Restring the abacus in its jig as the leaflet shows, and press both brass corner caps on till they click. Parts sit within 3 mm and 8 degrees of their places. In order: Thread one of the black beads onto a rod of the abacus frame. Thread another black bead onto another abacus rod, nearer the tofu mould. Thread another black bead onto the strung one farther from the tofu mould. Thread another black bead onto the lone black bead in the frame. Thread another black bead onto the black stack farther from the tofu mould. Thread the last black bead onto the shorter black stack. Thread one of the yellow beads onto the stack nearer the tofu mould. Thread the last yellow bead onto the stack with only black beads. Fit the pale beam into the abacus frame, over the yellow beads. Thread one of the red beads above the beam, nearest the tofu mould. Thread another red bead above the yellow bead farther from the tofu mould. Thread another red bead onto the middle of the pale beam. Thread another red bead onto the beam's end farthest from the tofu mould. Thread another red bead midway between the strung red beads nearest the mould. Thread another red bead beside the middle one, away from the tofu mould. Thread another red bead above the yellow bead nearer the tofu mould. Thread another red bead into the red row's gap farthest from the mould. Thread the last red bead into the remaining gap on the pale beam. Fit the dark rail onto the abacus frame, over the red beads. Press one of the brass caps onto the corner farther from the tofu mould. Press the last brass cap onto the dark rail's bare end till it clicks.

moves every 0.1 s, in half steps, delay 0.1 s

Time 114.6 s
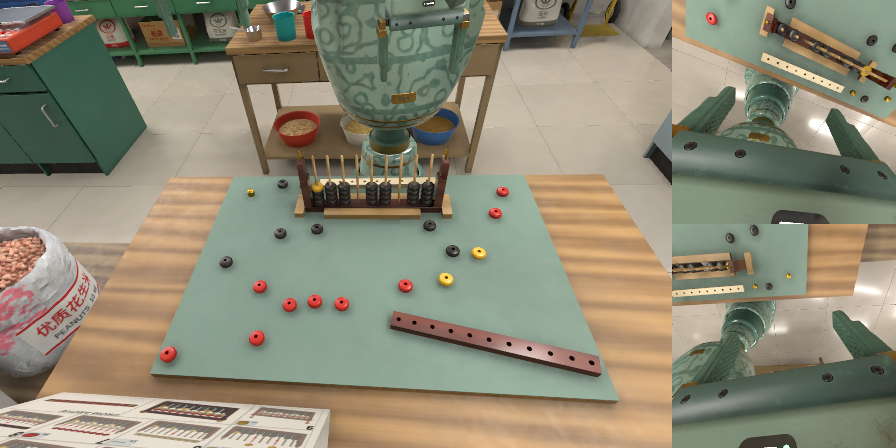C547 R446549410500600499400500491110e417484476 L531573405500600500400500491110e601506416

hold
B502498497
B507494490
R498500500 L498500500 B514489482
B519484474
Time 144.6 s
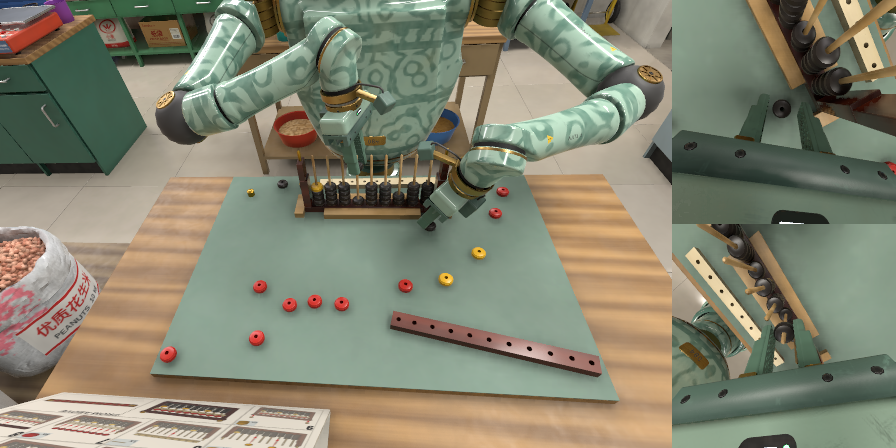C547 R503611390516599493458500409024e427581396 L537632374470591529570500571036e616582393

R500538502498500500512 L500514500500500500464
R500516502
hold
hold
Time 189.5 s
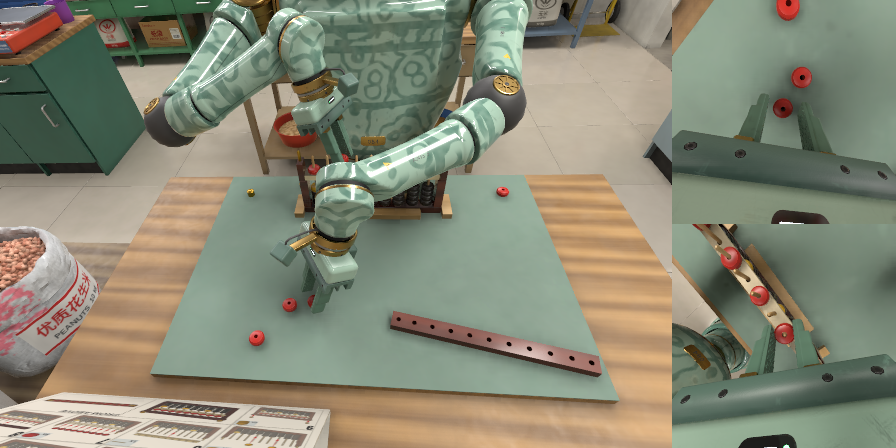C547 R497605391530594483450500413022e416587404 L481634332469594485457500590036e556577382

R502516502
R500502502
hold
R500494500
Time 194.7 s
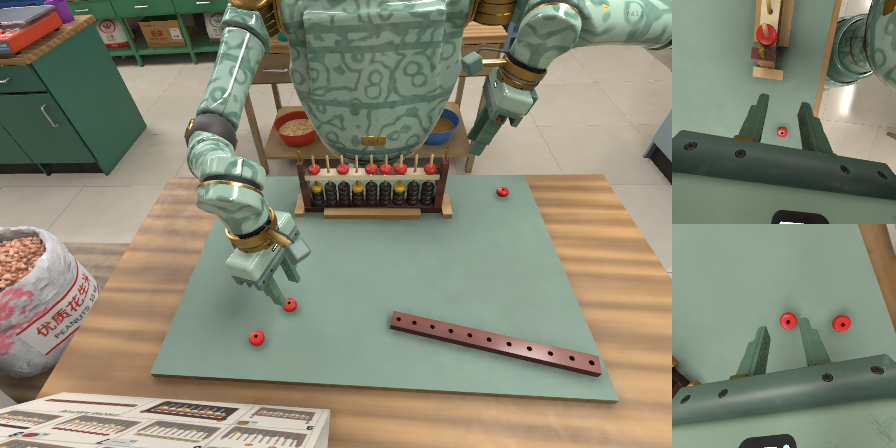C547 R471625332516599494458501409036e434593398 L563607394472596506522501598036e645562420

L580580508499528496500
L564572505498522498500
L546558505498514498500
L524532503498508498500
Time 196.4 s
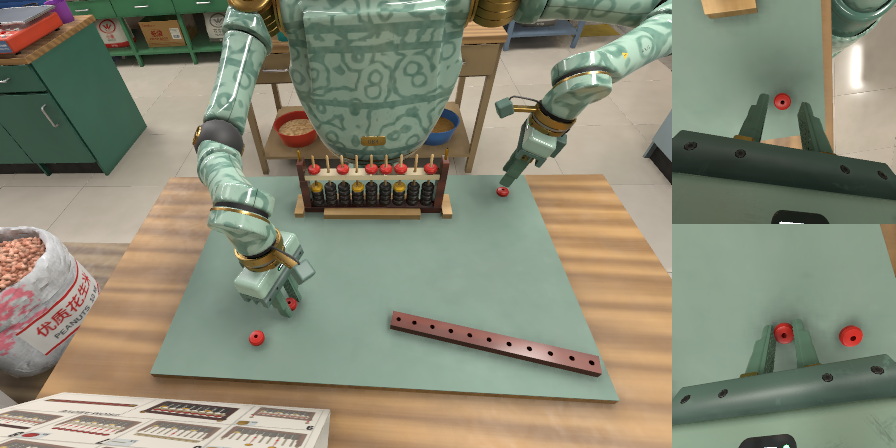C547 R471635331516598492458500409022e436597401 L579626396476597511542500591036e650563432

R502494502
R508478512
R515460526500498500500
R527450546
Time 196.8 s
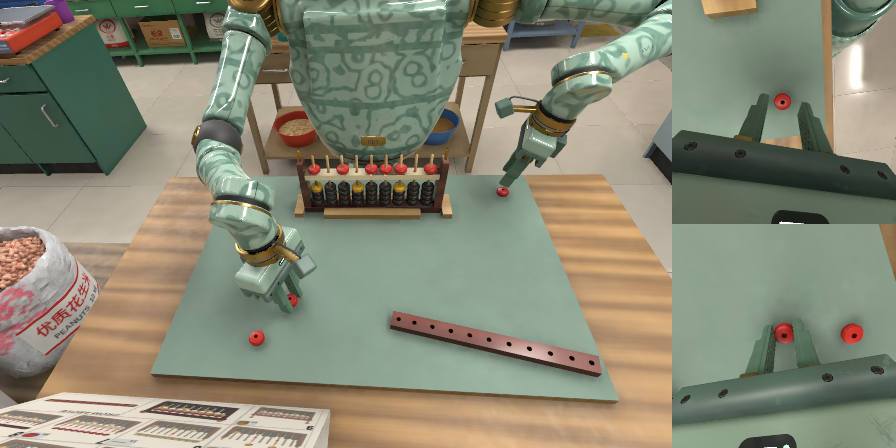C547 R472632333516598492458499409022e435597401 L579626396476597511542500591036e650563432

R538446565502496498500
R544444574502496498500
R545446579
R546450581502496500500e474474497
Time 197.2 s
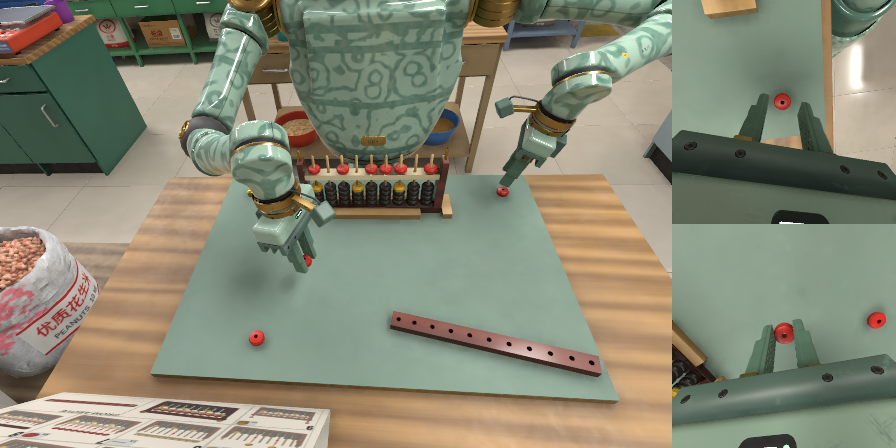C547 R480621346516598492460499408022e429596402 L579626396476597511542500591036e650563432

R546452581e479468492
R548450582502496498500e482460486
R546450581502496498500e487454483
R546450581e496450479
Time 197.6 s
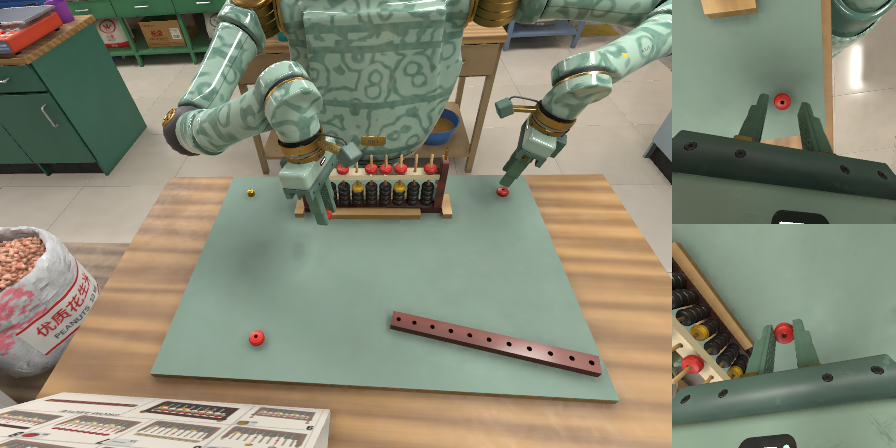C547 R489610364516598492463499407022e424589401 L579626396476597511542500591036e650563432

R548450582502496500500e505448477
R548448582e514442472
R547450579502496498500e520442473
R539458569e519450477
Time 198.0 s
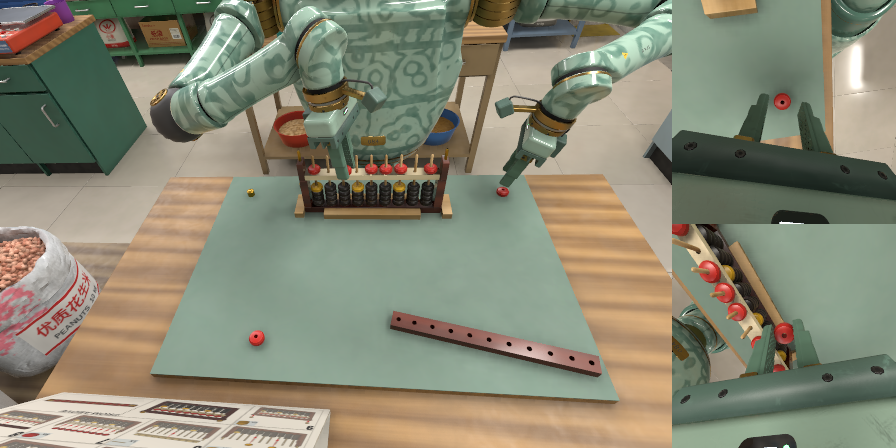C547 R500599383516598493465499406022e426575394 L579626396476597511542500591036e650563432

R530468553e520462482
R516482530502498500500
R506494509
hold
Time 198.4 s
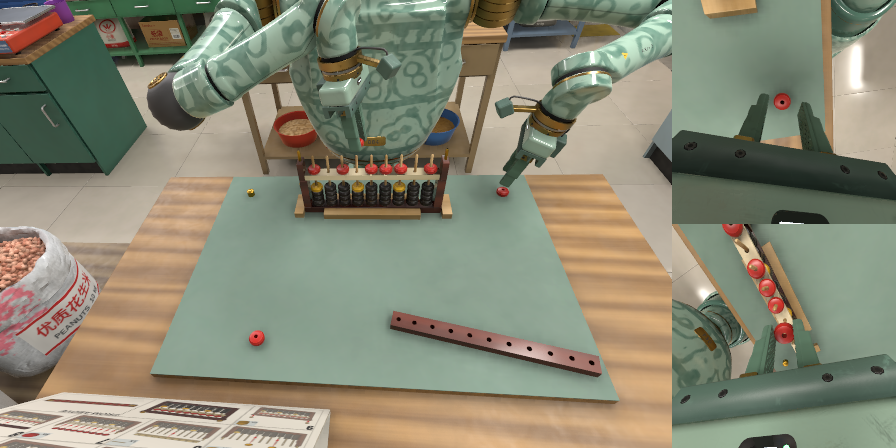C547 R504595390516599494466500406022e428570392 L580626396476597511542500591036e650563432

hold
R497512504 L500510502
R497526504 L500520502
R497530504 L500524502
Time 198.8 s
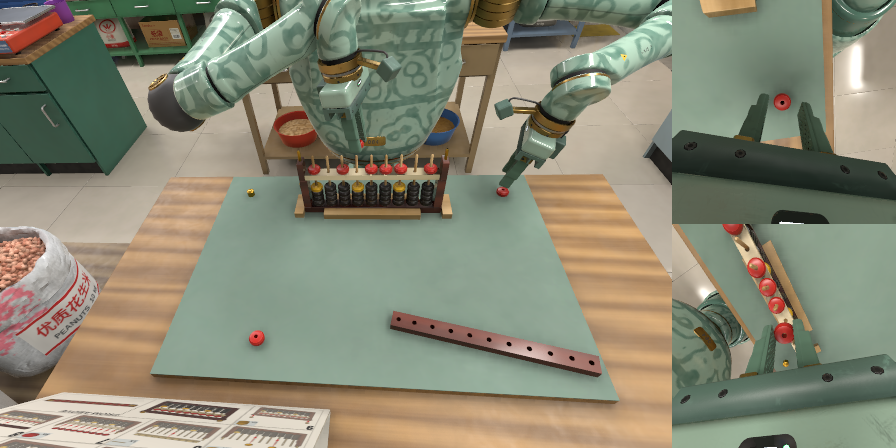C547 R504598390516599494466500406022e428572393 L579628396476597511542500591036e650564432

R498528502 L500524502
R500536502 L500528502
R500546502e501550516 L500530500
R500542502e503550517 L500524500
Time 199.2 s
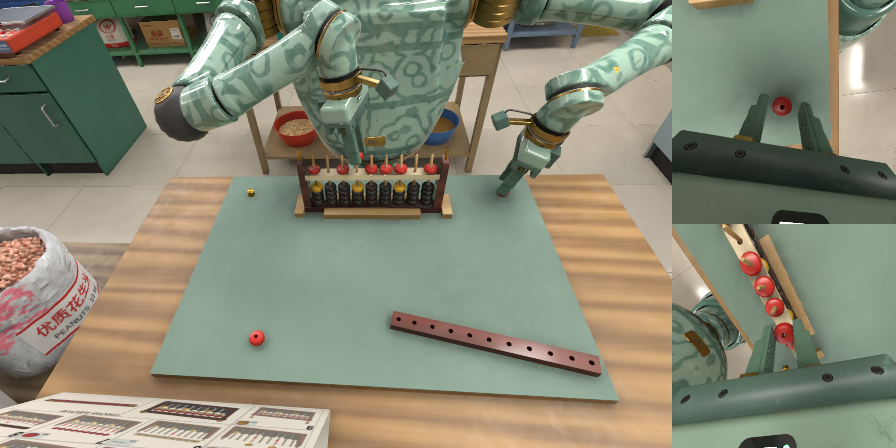C547 R504604391516599494466500406022e428577394 L579633396476597511542500591036e650565431

R500530500500500500514 L500516500500500500464
R500514500
hold
L500498502
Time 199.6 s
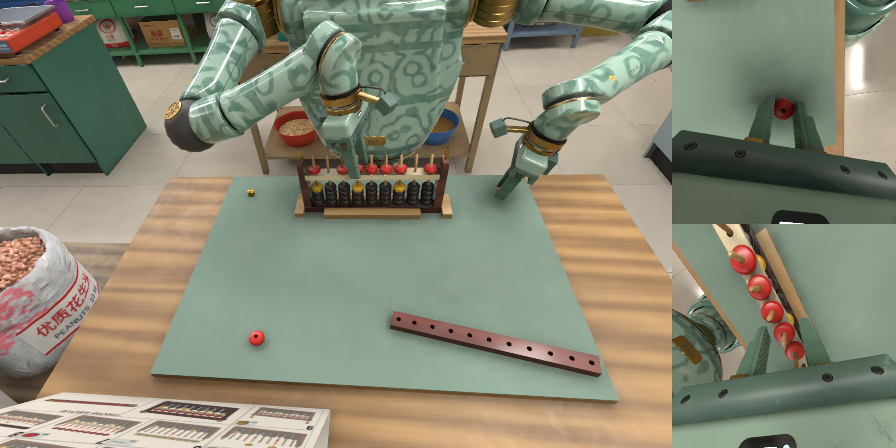C547 R503610390516598494466500406036e428584397 L579636396476597511542500591023e649566431

R500494502 L500494502500498500500
R500472502 L492472500500496500500
R498448498 L482448498500494500500
R492428488 L464424495500490500500
R483428474500502498500e488440489 L450410494500486500500
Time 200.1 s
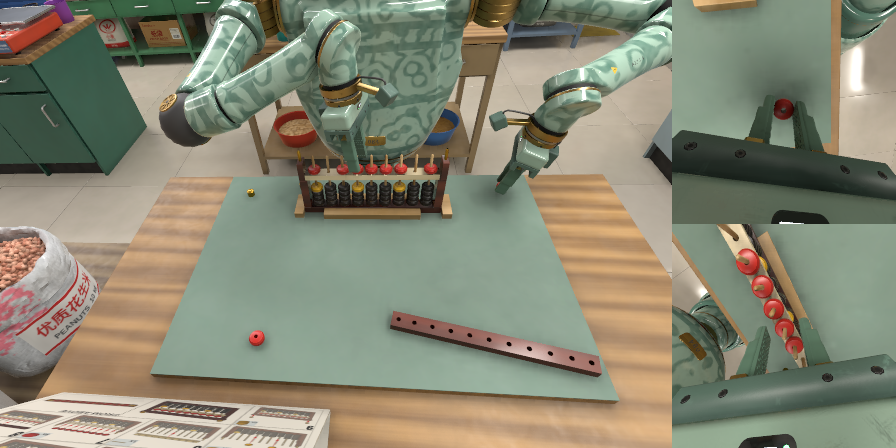C547 R503604390516598494466500406036e428579395 L578630396476597510539500592023e649565430

R467464450498506498500e478486506 L440404492500484498500
R452508427498508498500e473530521 L438406491502482498500
R444534415500508498500e474550527 L432410492502480500500
R445540413498510498500e481552525 L426414491500480500500
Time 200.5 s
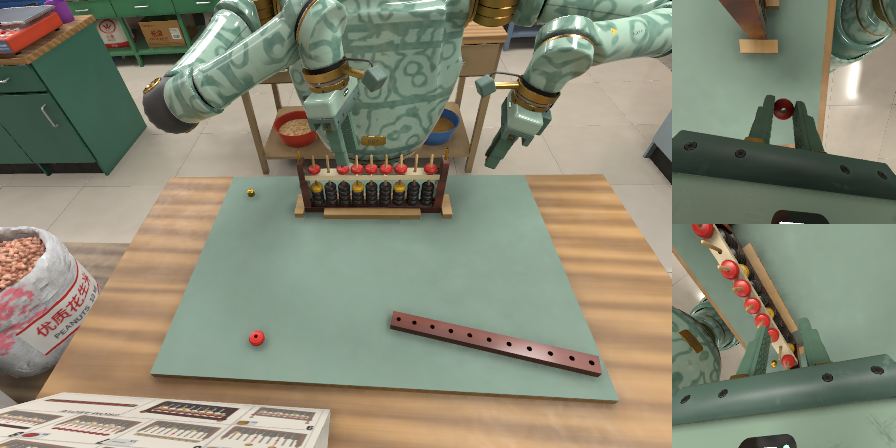C547 R496597378518598493462500407036e422577397 L565608393476597507526500597023e643562415

R446542415496510497500e489550522 L418426489500476500500e438460414
R444540415496510497500e498548520 L409438487502472502500
R444540415498508498500e509544516 L399460487502470502500
R445540413498508500500e516540511 L395482486500470502500
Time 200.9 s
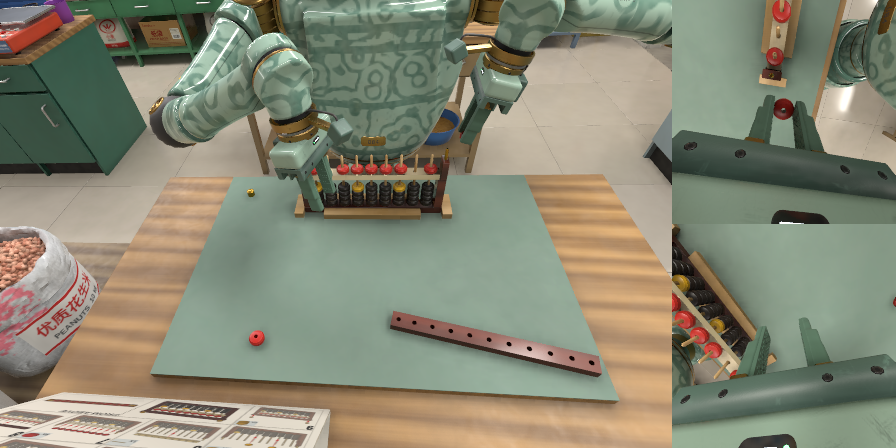C547 R486604361519598492457501410036e421584400 L549595391475597503510500599023e633555401

R445540413496510499500e523534505 L413506488500474502500
R446540415496510499500e528530502 L437518491500482502500
R448540416496510499500e535524497 L466516497500490502500
R446540415496510499500
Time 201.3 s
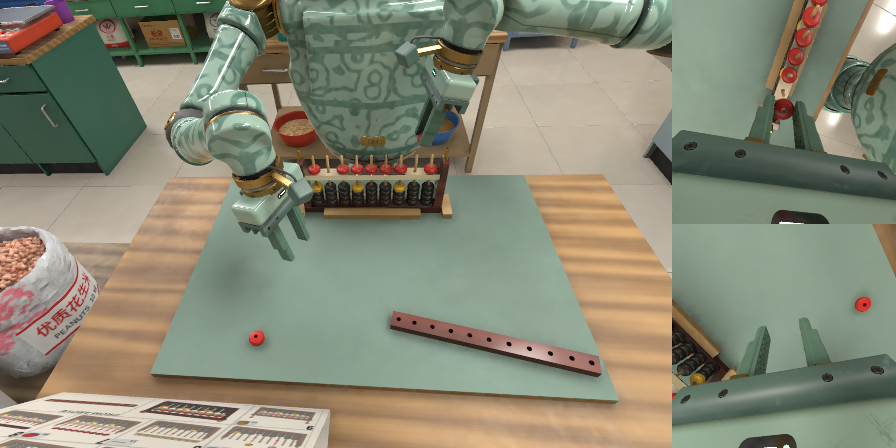C547 R473614340521597490451501413036e428592400 L530595387475597498491500600023e615552387

R446538415496510499500
R446538417496508499500
R453532429494508499500
R464524446
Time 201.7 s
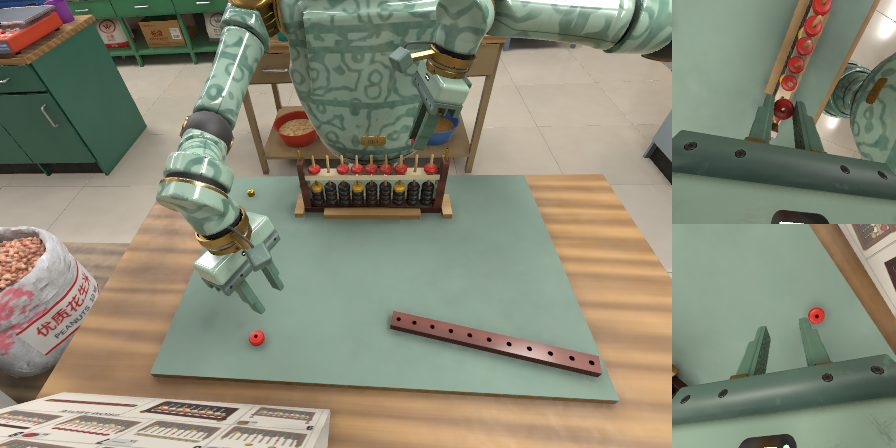C547 R464621324522597488446502416036e434590397 L530596387474597497490500600023e615552387

R480514469496504501500
hold
hold
hold
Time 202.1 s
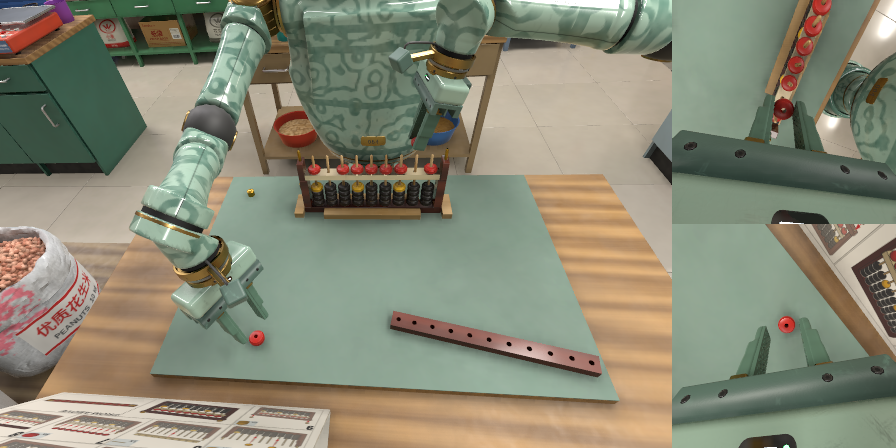C547 R459624316522597486443501418036e436586395 L530596387474597498490500600023e615553387

R500510500 L500512502
R500520500 L500526502
R502524500 L500528502
R500526500 L502526502
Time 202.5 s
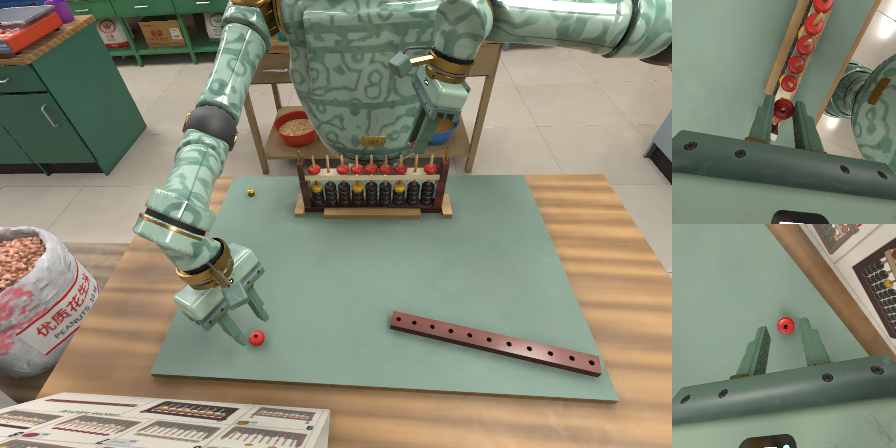C547 R459627316522596485443500418036e437587395 L530598387474597498490500600023e615554387

R500528500 L502536502
R500528500 L500546502
R500524500 L500542500
R500516502500500500464 L500530500500500500513
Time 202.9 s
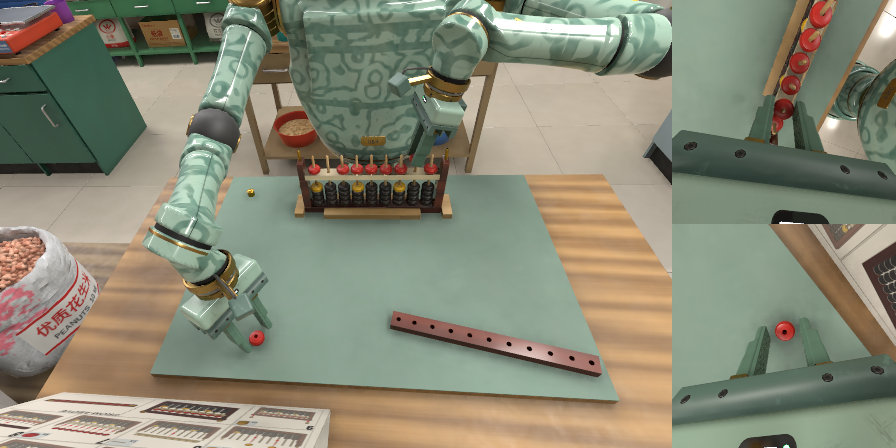C547 R459633316522597485443500418036e438589396 L530608388474597498490500600023e615562387

R500506502 L500514502
L500502502
R500498500
R502494502 L502494500
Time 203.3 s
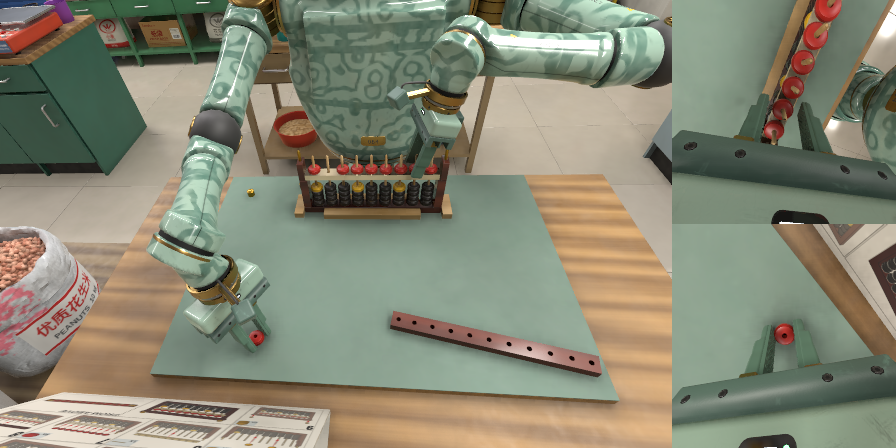C547 R459635316522597485443500418023e438589396 L530610388475597498490500600036e615563388

R507478514 L500472502
R512462531500498500500 L500446498
R521454555500496500500 L504432480498504498500
R532450574500494500500 L511436457498506498500
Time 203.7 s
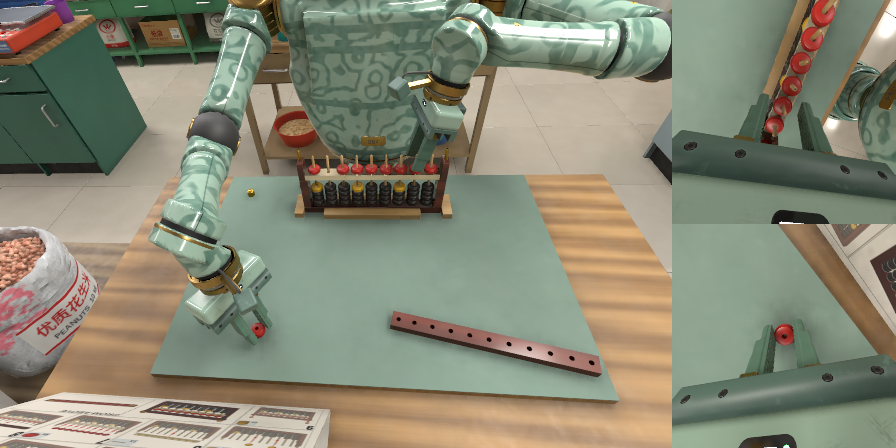C547 R460631319521597485443500418022e435591397 L530605387474597498490500600036e615559387

R539452586502494500500 L517468428501510496500
R541456588504494499500 L521508406501514494500
R539458588502494498500 L523534399500514492500
R539456590502492498500 L523544401500514492500
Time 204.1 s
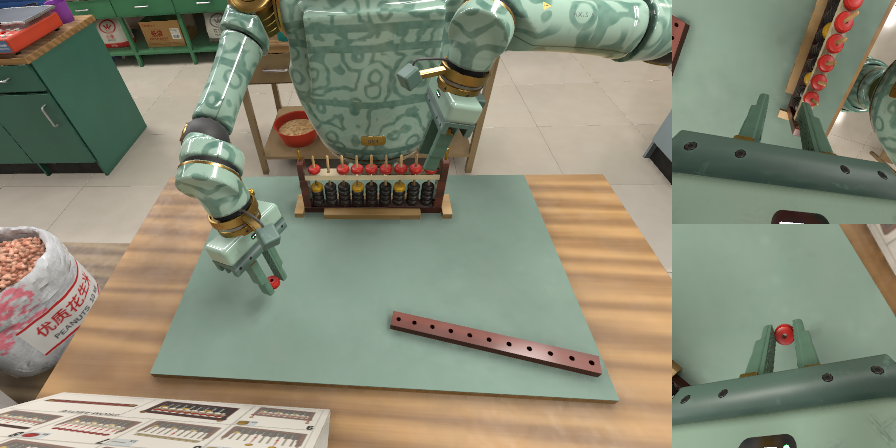C547 R467621336521596485446498416022e427597404 L533598373477597500498500600036e616555387

R540456592504492499500 L522546402497514493500e476540489
R540456592504492499500 L523546401497514493500
R538458592502494498500 L523548399497514493500
R538456592502494498500e471466500 L523548399495514493503
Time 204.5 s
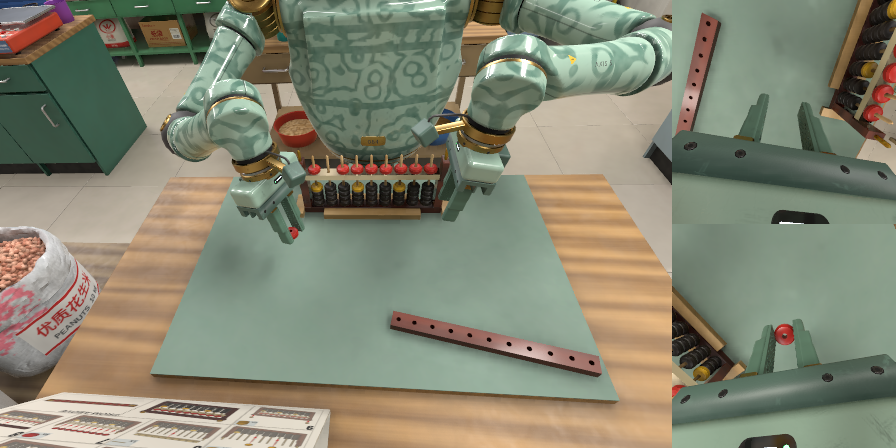C547 R475612355522596486451499413022e418594407 L539607352482598503508499600036e611562385

R538456592504492499500e481462494 L521548400495514493500
R539456590502492500500e484456487 L523546401495514493500
R539456590502494500500e490452481 L523548399495514493500
R539456588502494498500e498450479 L522546402495514493500
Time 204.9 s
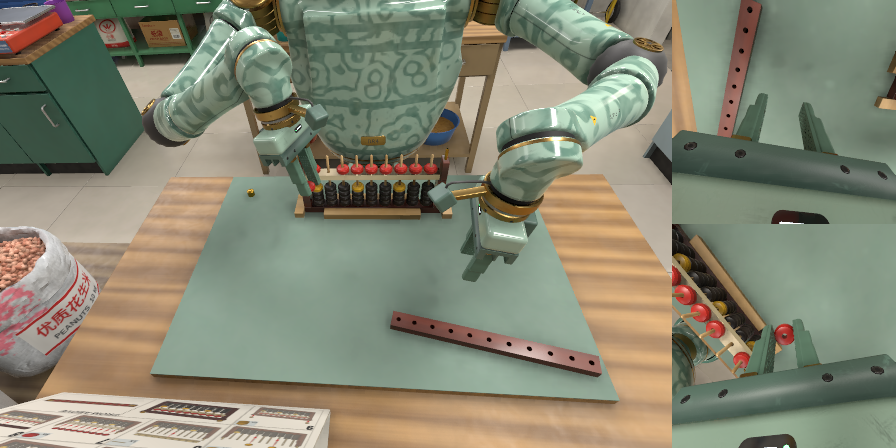C547 R483603374523597487455499411022e413586406 L544617331487599504519499598039e601567381

R533462576502494498500e502454480 L517540416495512495500
R524472560e506464483 L513532435495508495500
R513484533 L509518465495504495500
L503506486
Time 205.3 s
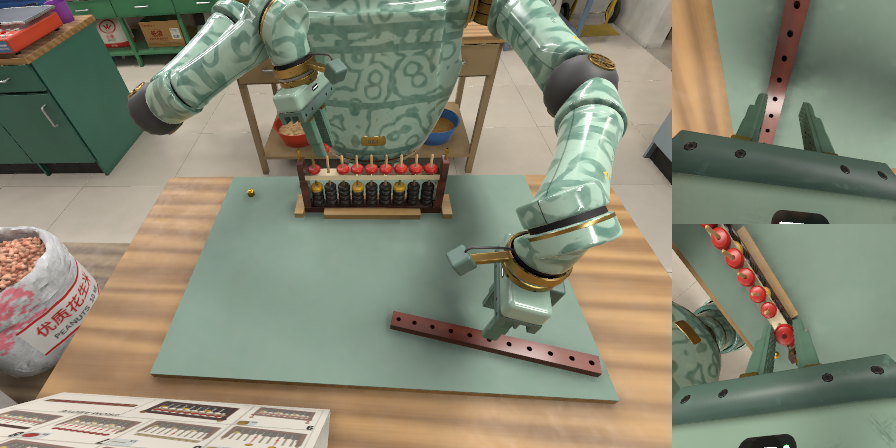C547 R489596390523597488458499409022e413577402 L549625314490599504528498596039e583569378

hold
R502498502
R502500502
R502512502 L502510502
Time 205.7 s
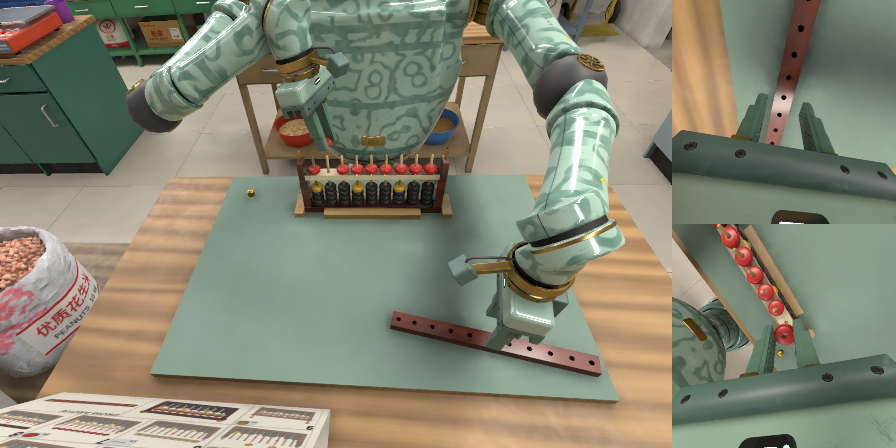C547 R490595391523597489458500409022e413576401 L549626312492600503528500596039e581569378

R502526500500498500500 L502520502
R502528500 L502526502
R500526500 L500526500500502500500
R500532502 L500528500
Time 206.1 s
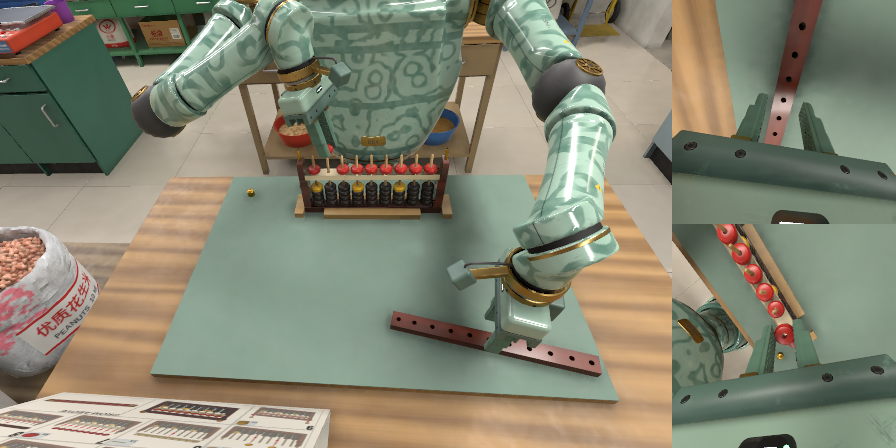C547 R490600391524597489459500409022e413581403 L549630312492600503528500596039e580572378

R500540502e505542517 L500530502
R500538502e504542519 L500524502
R500528502e503532515 L500516500
R500514502 L500506500
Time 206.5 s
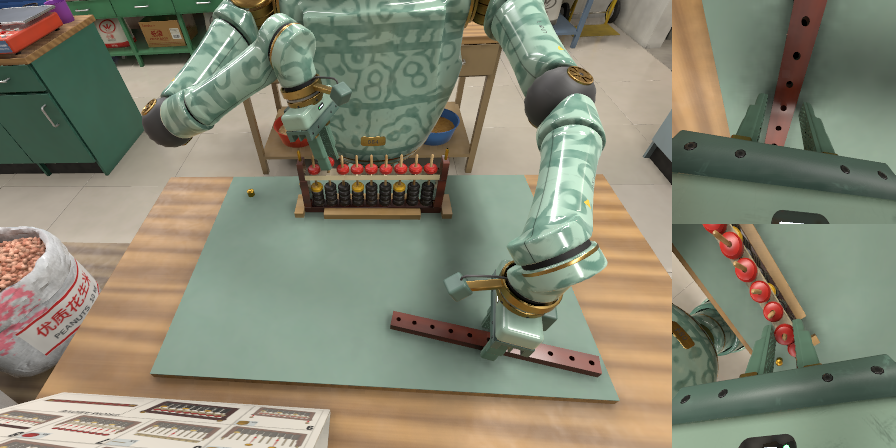C547 R490607391524597489458500409022e414589407 L549636312492600503529500596039e578574378

hold
hold
R502500502500500500514 L502498500498500500461
hold
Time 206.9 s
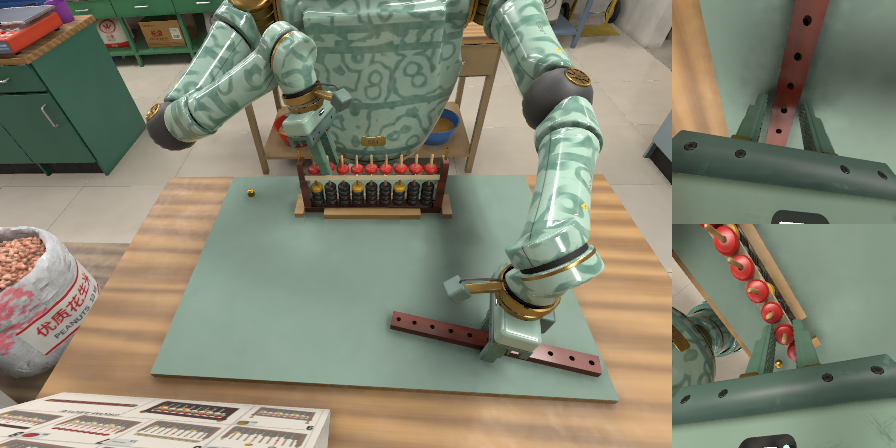C547 R490609391524597489458500409022e414590407 L549637312492600503529500596039e578574378

hold
hold
R500494500 L497496504
R500474500 L493480513500498500500
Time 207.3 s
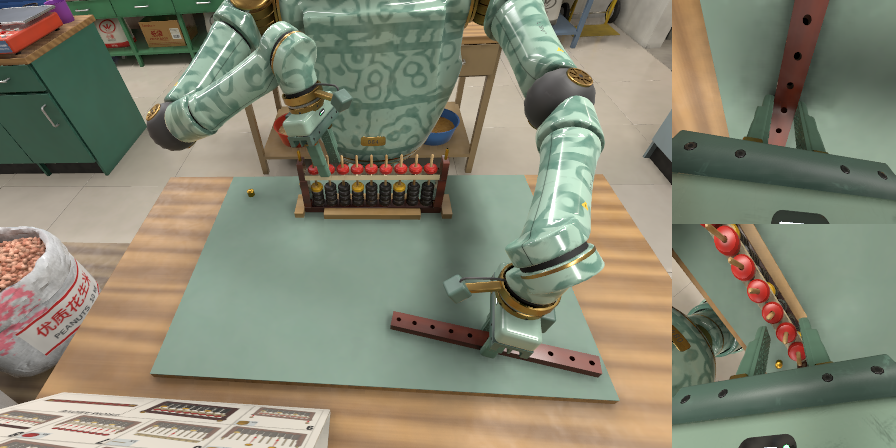C547 R490609392524597489458500409036e414590407 L549636312492600502529500596025e579574378

R496452499 L486462526
R474440499500494500500 L474450548502496500500
R447442497500488500500e456458517 L461446570502494500500
R421456498500484500500e442478541 L454448582502494500500
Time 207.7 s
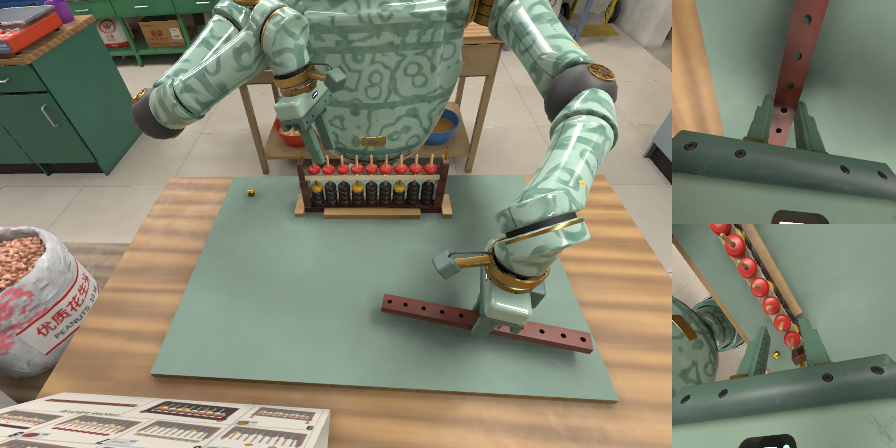C547 R486599391524597490461500408036e411581405 L545629319492600501526501596025e587573379

R405474497502480500500e434492560 L453452586502494500500
R399486495502478500500e430490573 L454456584504492501500
R395488495500476500500e432482580 L452454582504492501500
R395488496500476500500e441480578 L452454584502494500500
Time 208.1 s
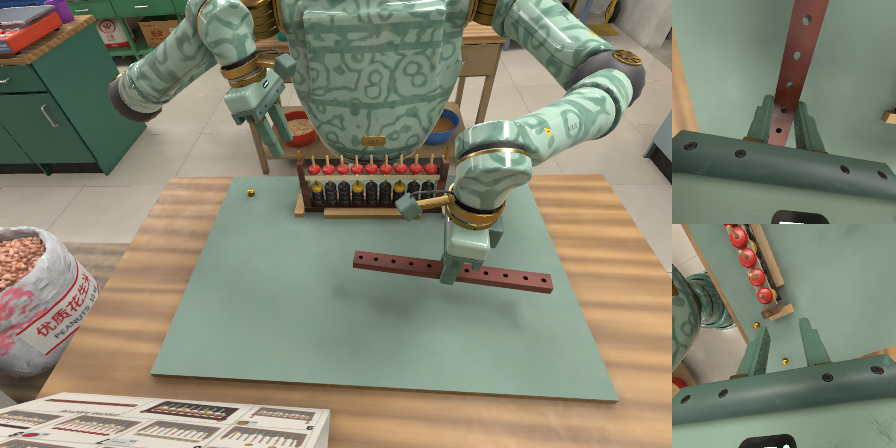C547 R467593389526596493475500403036e398578416 L535619336492600501521501598025e595570380

R398490497502478500500e448474575 L454454584502494500500
R413492496502482502500 L454454584502492500500
R433494496500486502500 L452454584502492500500
R464498499 L454456584502494500500
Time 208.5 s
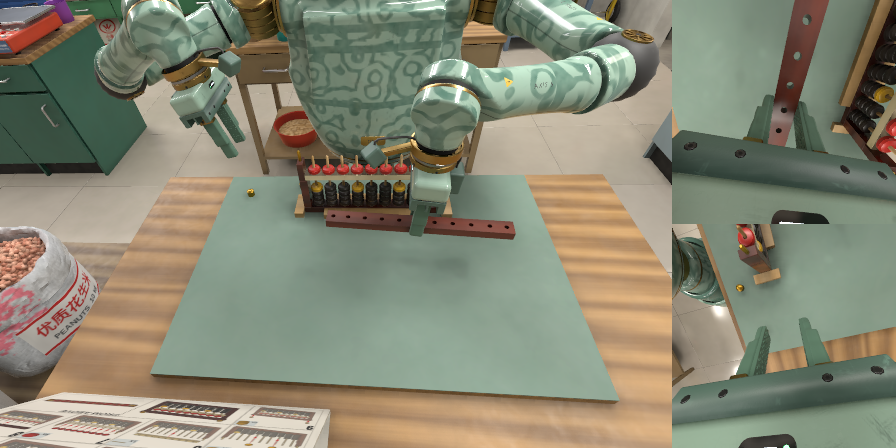C547 R447591388526596497490500401036e386573431 L524610353492600500516501599025e596563379

L454454584502494500500
L454454582502494500500
L455456580502492500500
L461464570
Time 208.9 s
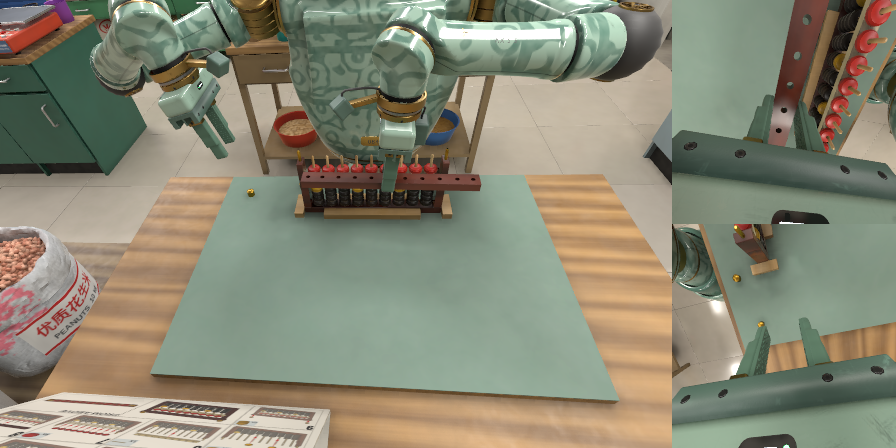C547 R444591388526597498492500400036e385572434 L514600370491600500511501599025e591554378

L471472553502496500500
L484484529
hold
L500498502
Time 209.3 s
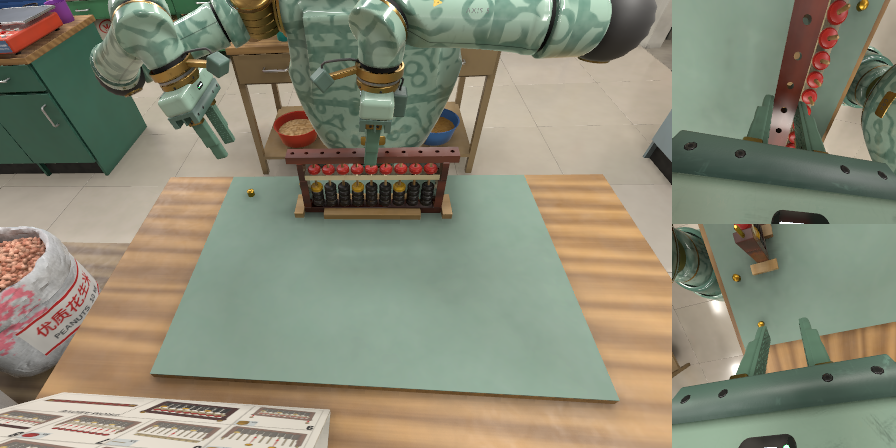C547 R444591388526597498492500400036e385572434 L509596379491600500508501600025e585547378

hold
L499498504
L501500515
L505500527
L506502538
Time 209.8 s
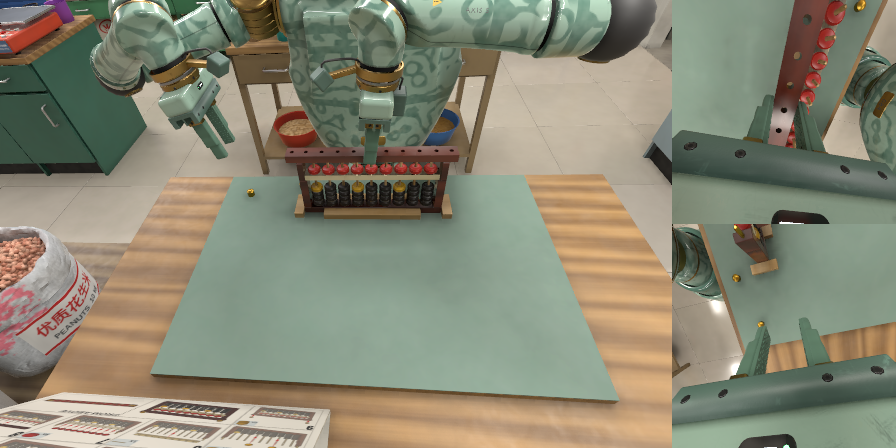C547 R444591388526597498492500400036e385572434 L509596380491600500508500600025e585547378

L506502542
L505502534502500498500
L503502523
L501504513
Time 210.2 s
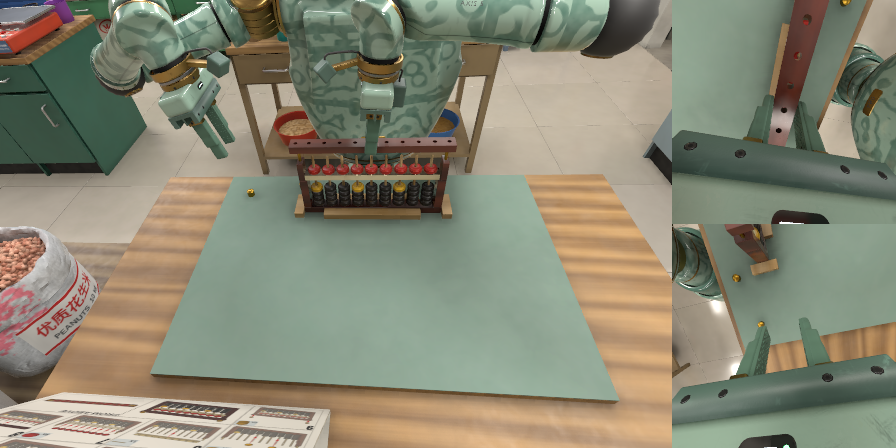C547 R444591388526597498492500400036e385572434 L509596388491600500508500600025e585545378

L501506506
L500510502
L500514502
L500516500
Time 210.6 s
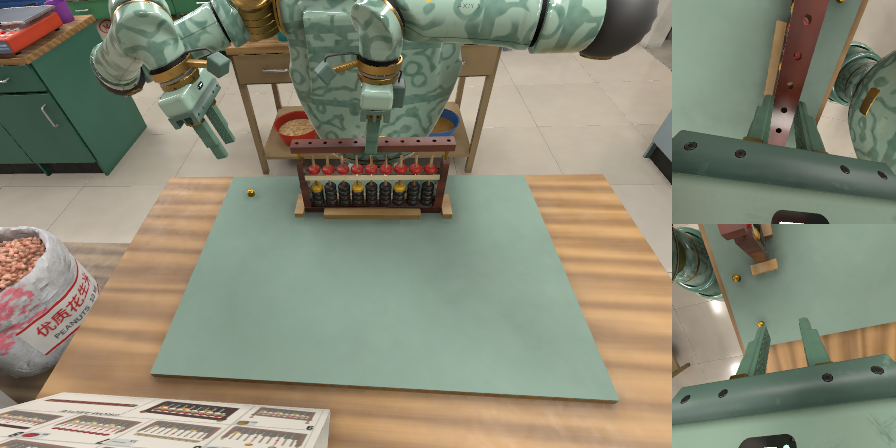C547 R444591388526597498492500400036e385572434 L510598389492600501508499600025e585546378

L500514500
L502514500
L502514502
L500512502
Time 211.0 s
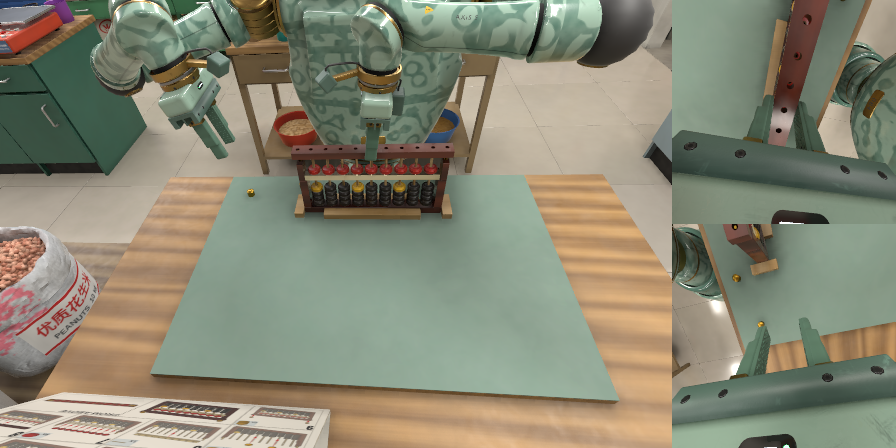C547 R444591388526597498492500400036e385572434 L510601389492600501508499600025e585548377

L500510500500500500514
L500506500
hold
hold
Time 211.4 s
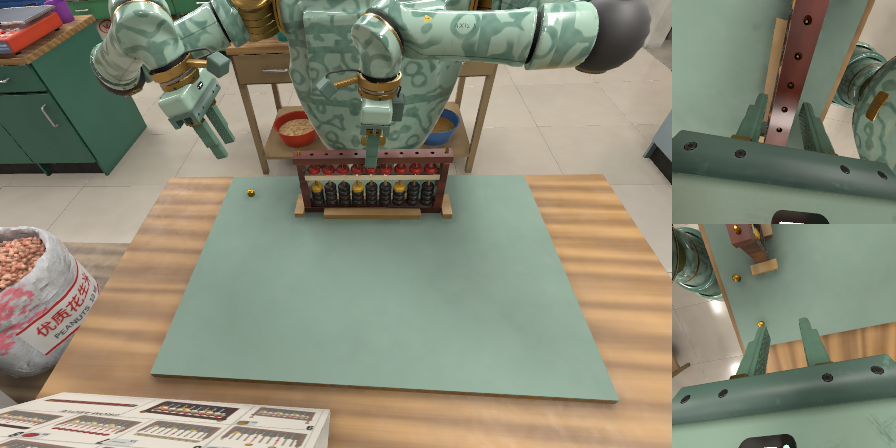C547 R444591388526597498492500400036e385572434 L510604389492600501508499600039e585550377

L500496502
L500476502498498500500
L497456504498494500500
L486458509500484500500
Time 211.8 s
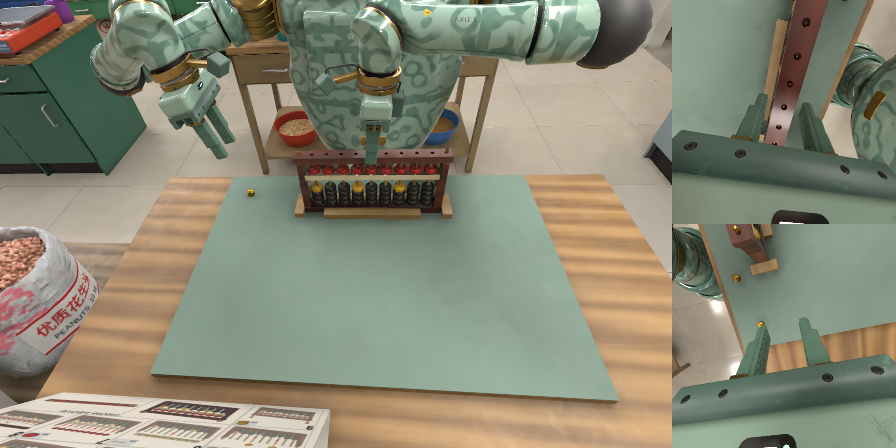C547 R444591388526597498492500400036e385572434 L509601389492600500507500600039e585548377

L474472515500472500497
L470484516500464500500e467472503
L470492518500464500500
L470496518500464500500
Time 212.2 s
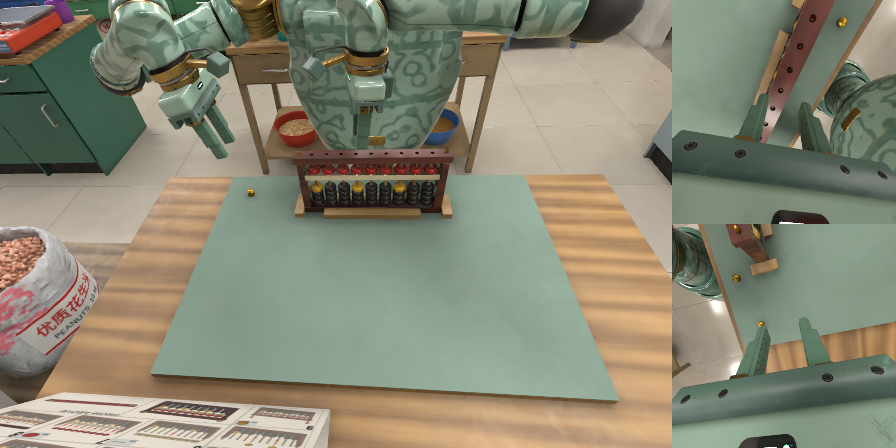C547 R444591388526597498492500400036e385572434 L504595392492600499486500599036e580540378

L470496518500464502500
L470496518500464502500
L470496518500464500497
L470496518500464500500
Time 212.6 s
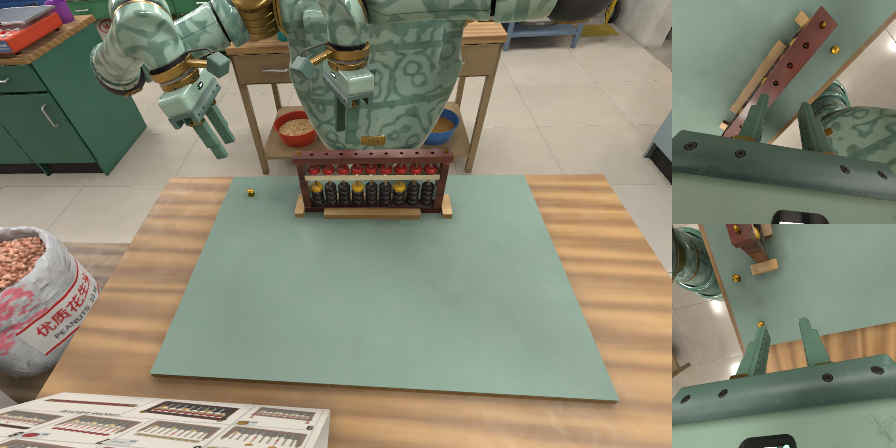C547 R444591388526597498492500400036e385572434 L497594396493600496457501590033e570533380

L470496516500464500500
L472496517500464502500
L472498519502464502500
L472500519502464500500
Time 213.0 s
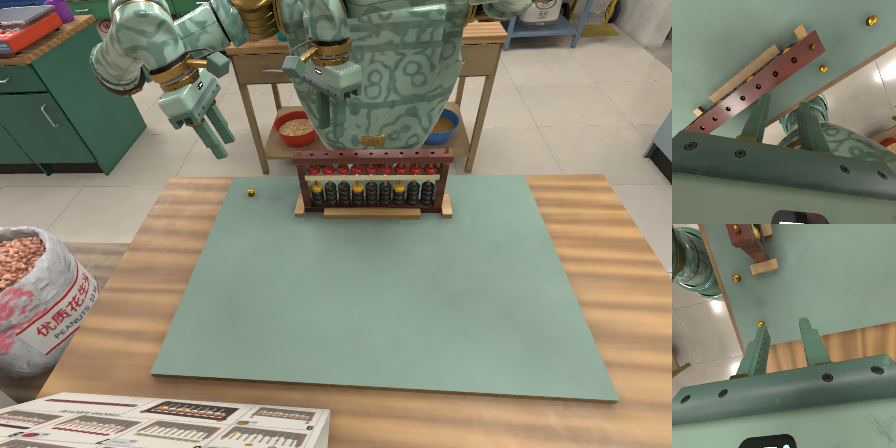C547 R444591388526597498492500400036e385572434 L490594399494600494434500575033e562527383

L470504518500464500497e460486516
L470516518500464500500
L470526518500464500500
L470536518500466502500
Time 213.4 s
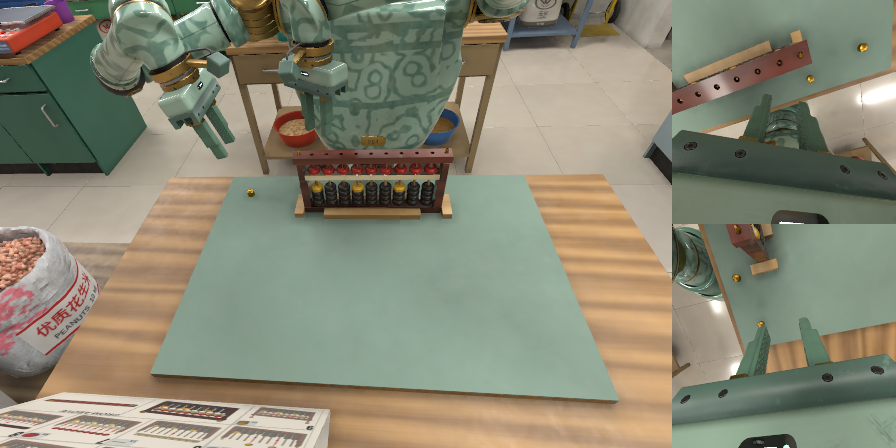C547 R444591388526597498492500400036e385572434 L484596402496600493418500558030e555525386

L470548518500466502500
L472560519500464500500
L472570517500464500500
L472578519500464502500
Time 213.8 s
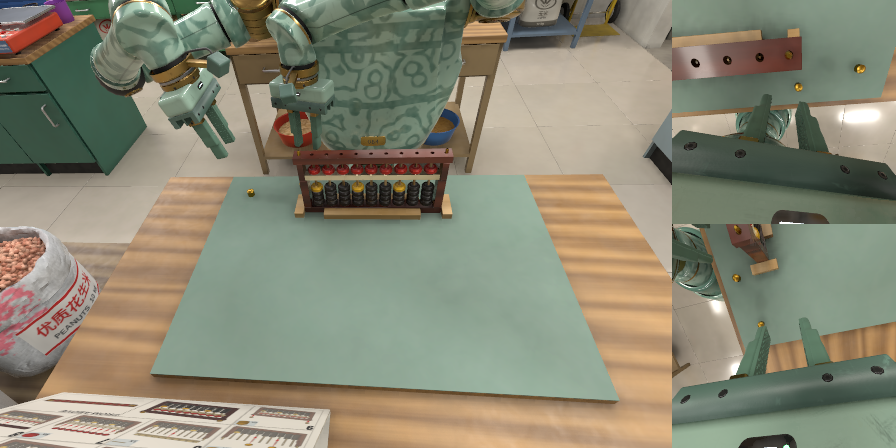C547 R444591388526597498492500400036e385572434 L478607406498600492406501534030e544527389

L472580519500466502497e451554508
L474570517500470502500e461562502
L481554512500478502500e473558501
L491530506500488500500e488534500
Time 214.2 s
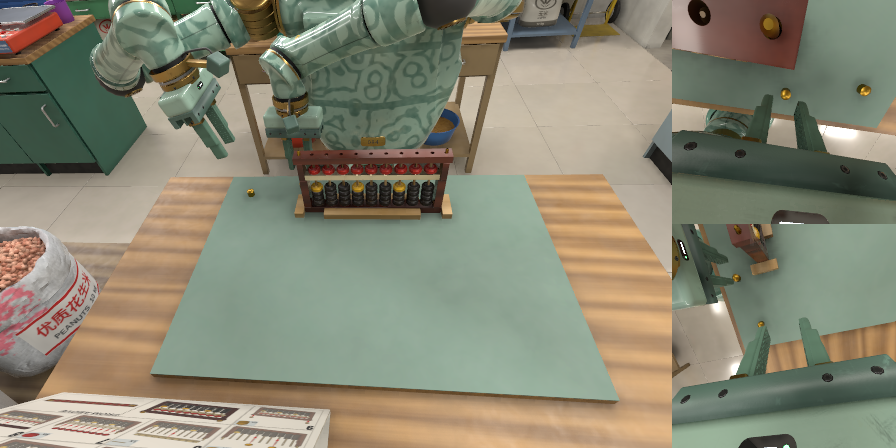C547 R444591388526597498492500400036e385573434 L471625409500600492400500510027e533540391

Le496514499
hold
L502498500500500502500
L500498500
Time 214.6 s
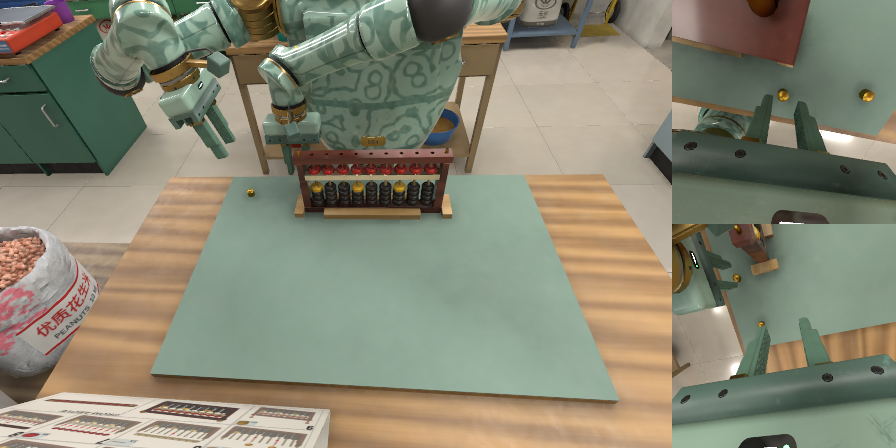C547 R444591388526597498492500400036e385572434 L471626409500600492400500508027e533542391

hold
hold
hold
hold
L502520500
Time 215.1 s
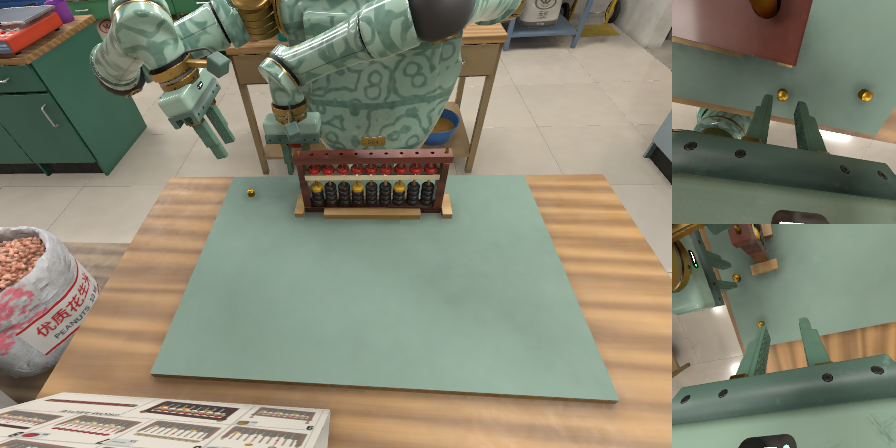C547 R444591388526597498492500400036e385572434 L471626410499600491400500508027e533542391

L502538498e497536495
L500542498e499542494
L500534500e501538494
L502526502e501530496
